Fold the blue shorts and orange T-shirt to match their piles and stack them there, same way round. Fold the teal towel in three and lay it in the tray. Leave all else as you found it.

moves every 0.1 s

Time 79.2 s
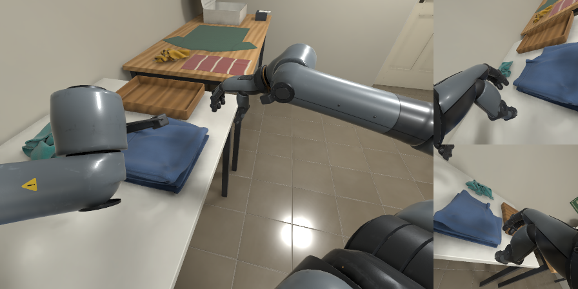C543 R507581375479597514421475556053t517512623i527581625m506582625r484582621e606554300 L441576329482597513559522422057t517490623i527416625m506416625r484416621e392526246 E465542

R504495491498503497500t500499500i500501500m500501500r500501500 L457492492500499498500t500502500i500498500m500498500r500498500e479499463
R503495491498503497500i500501500r500501500 L455493492e482500463
R503495491498503497500t500499500i500501500m500501500r500501500 L454493493501500499500t500502500i500498500m500498500r500498500
R502496491498503497500r500501500 L454494493501500498500
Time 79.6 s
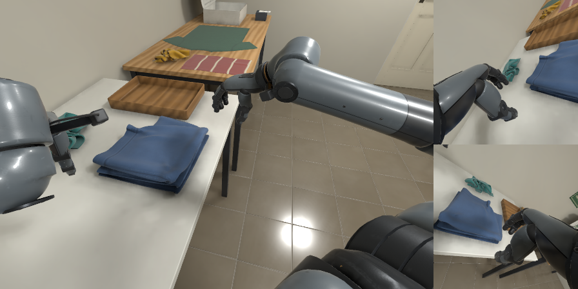C543 R509579371484598512423480561055t516511624i527582625m506583625r484583621e607554299 L421572326484598514560521423061t517492623i527414625m506414624r484414621e384526229 E465542

R502496492498503497500t500499500i500501500m500501500r500501500 L453495493500499498500t500502500i500498500m500498500r500498500
R502497493498502497500 L452496493
R501498493498502498500t500499500i500501500m500501500r500501500 L452496494500500499500t500502500i500498500m500498500r500498500e495500469
R501498493498502498500 L453497494e497499471
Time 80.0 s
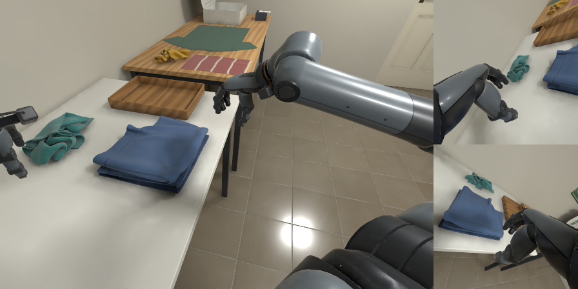C543 R509578368488599510425485564057t516510624i527583625m506584625r484584621e607554299 L400571323486598513561519423065t517494624i527412625m506412624r484412621e380528214 E465542

R501498493498503498500t500498500i500501500m500501500r500501500 L453497494501499499500t500502500i500498500m500498500e498501475
R500499494498503497500 L454498494501499498500r500499500e499502479
R499499495498502497500i500501500m500501500r500501500 L455499495t500502500r500499500
R499499495498502498500 L456500495500500499500
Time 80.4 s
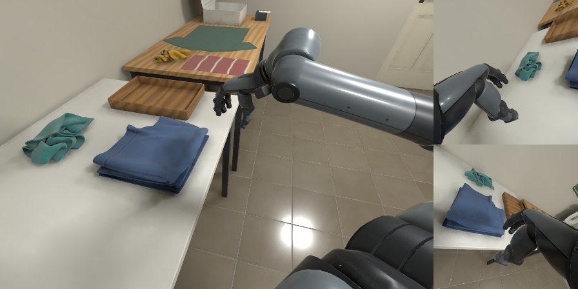C543 R510577366492599508427489567059t516509624i527584625m506584625r484584621e607552299 L382570321488598514561518423068t517495624i527411625m506410624r484411621e379528205 E465542

R499500496498502498500 L460499496
R500500498 L475499497
hold
hold
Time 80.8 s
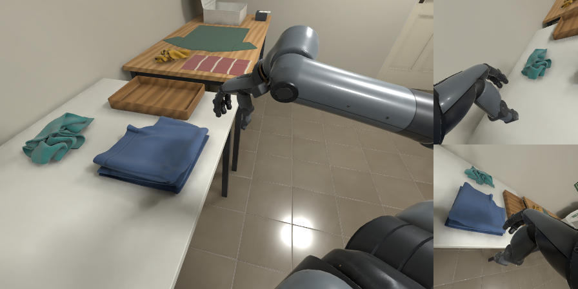C543 R510577364494600506428492569059t516509624i527585625m506585625r484585621e607551300 L368570320489598514561517423069t516496624i527411625m506410624r484410621e379529202 E465542

hold
B500500501
B500500506
B500500515
